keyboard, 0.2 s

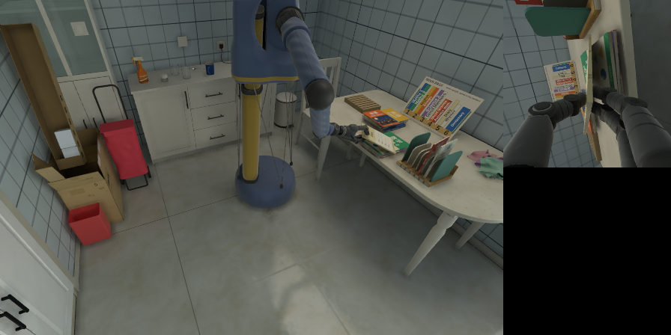R 713 893 1390, 90 32 29, -36 93 10, 1, tips 0 -10 176, 15 13 178, -15 13 178. Base. Camera 1754, 1 64 77, 100 -1 0

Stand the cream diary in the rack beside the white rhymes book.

> d14 r26 s4 i2 j8 x1
